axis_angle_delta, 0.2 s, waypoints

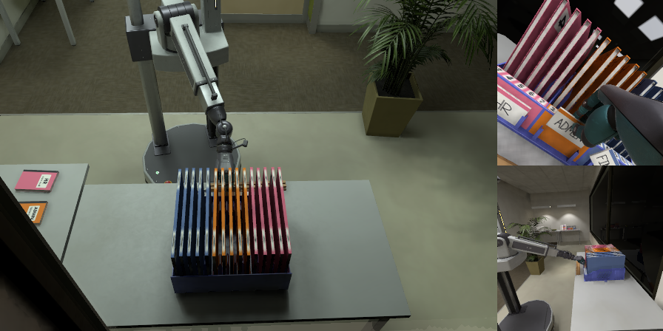R 735 90 97, 45 -6 -89, 87 -18 46, 0, tips 15 40 121, 24 55 121, 6 55 123, -8 29 64, -17 31 56. Base. Camera 1680 -106 1359, -62 18 -76, 24 97 3

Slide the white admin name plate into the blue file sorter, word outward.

position: 0.0 0.0 0.0; rotation: -0.23 -0.97 0.05 0.1; gripper: 0.0; thumb: 0.1 1.1 -0.4; index: -0.1 -0.6 -0.2; middle: 0.0 -0.6 -0.3; ring: 0.0 0.0 -0.1; little: 0.0 0.0 0.1
base: 0.0 0.0 0.0
